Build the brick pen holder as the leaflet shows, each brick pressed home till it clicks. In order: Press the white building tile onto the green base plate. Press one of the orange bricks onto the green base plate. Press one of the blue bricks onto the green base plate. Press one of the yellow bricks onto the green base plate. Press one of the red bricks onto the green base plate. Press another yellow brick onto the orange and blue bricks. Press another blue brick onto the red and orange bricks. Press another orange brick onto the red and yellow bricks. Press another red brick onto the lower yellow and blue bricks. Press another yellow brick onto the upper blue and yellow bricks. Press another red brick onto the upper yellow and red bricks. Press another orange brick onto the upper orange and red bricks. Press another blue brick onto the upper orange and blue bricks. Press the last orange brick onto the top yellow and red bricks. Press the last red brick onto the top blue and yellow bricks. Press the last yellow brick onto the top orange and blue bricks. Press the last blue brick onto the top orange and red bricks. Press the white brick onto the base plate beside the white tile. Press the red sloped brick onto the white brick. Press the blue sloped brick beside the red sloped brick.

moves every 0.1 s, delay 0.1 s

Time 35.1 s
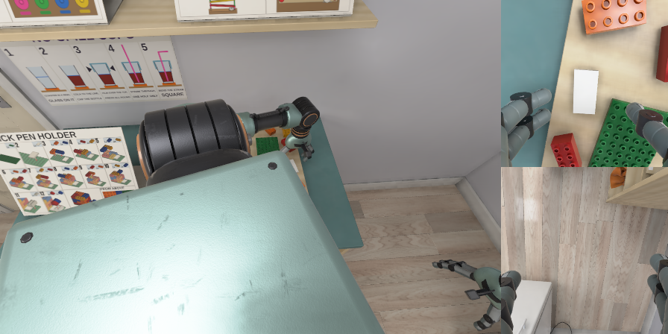C556 R639675268498600503477496597126t500425646i512574647m488574647e585578222 L542680381503600500404503474073t500550646i512460647m488459647e471607345 E571555

Lt500491500i500505500m500506500
Lt500491500i500505500m500506500
Lt500488500
Lt500499500i500502500m500502500
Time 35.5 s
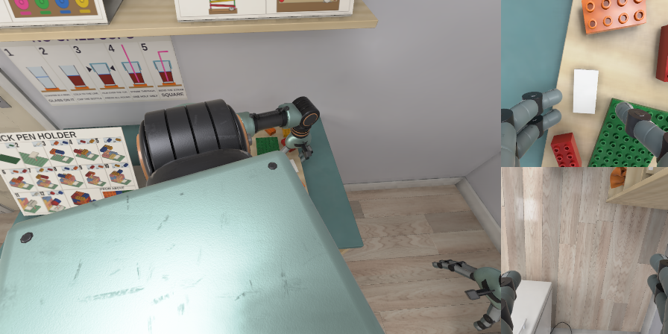C556 R639675268498600503477496597126t500425646i512574647m488574647e585578222 L542679382503600500404503474053t500539646i512470647m488469647e471606345 E571555

Lt500496499i500505499m500505499
L500501499t500495500i500501500m500501500
L500514499t500496499i500502499m500502499
L500526499t500494499i500504499m500504499
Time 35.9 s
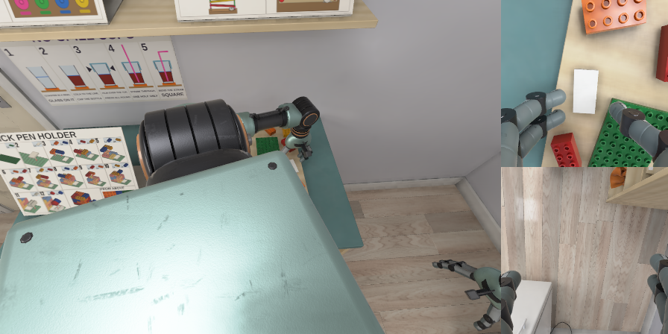C556 R639675268498600503477496597126t500425646i512574647m488574647e585578222 L542680382503600500404503474042t500533645i512474646m488473647e471607344 E571555

L500524499t500499500i500499500m500501500
L499514499t500497500i500501500m500502500
L499505499t500500501i500497501m500497501
hold
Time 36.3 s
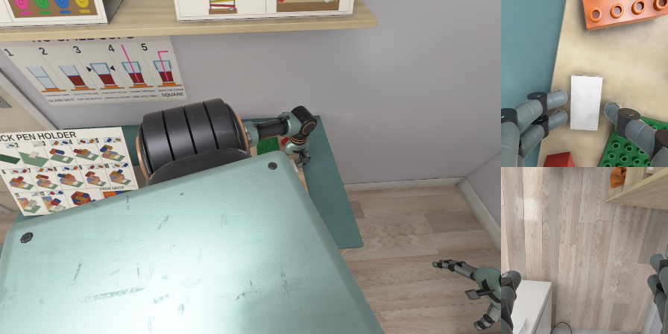C556 R639675268498600503477496597126t500425646i512574647m488574647e585578222 L542689382503600500404503474037t500529645i512475646m488475646e475611340 E571555

hold
Lt500496500i500504500m500505500
Lt500495500i500505500
Lt500495500i500505500m500506500
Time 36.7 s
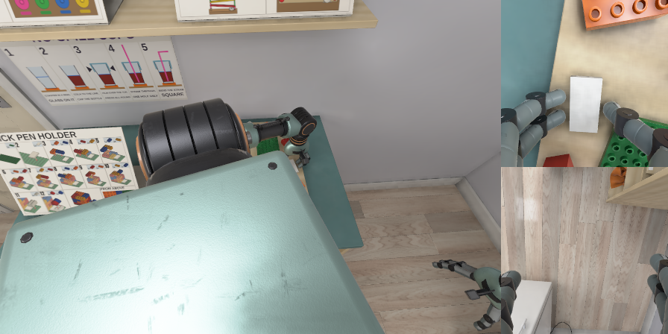C556 R639675268498600503477496597126t500425646i512574647m488574647e585578222 L542690382503600500404503474037t500528645i512473647m488474647e475611340 E571555

L500499499t500495500i500505500m500506500
Lt500495500i500505500m500506500
Lt500494500i500505500m500506500
Lt500498500i500501500m500501500
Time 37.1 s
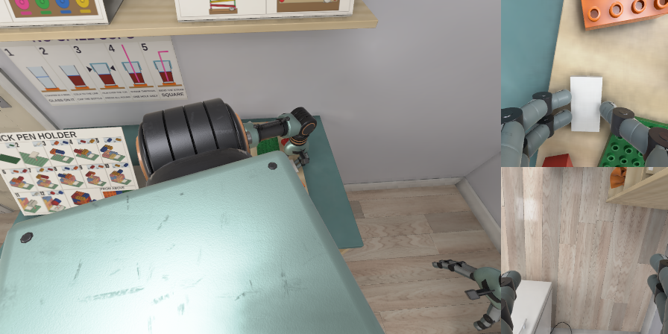C556 R639675268498600503477496597126t500425646i512574647m488574647e585578222 L542689382502600500404502474027t500524646i512479647m488480647e475611340 E571555

Lt500495498i500502499m500503498
Lt500493497i500503498m500504498
hold
Lt500493498i500504499m500505499
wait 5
L500500495
L501500492
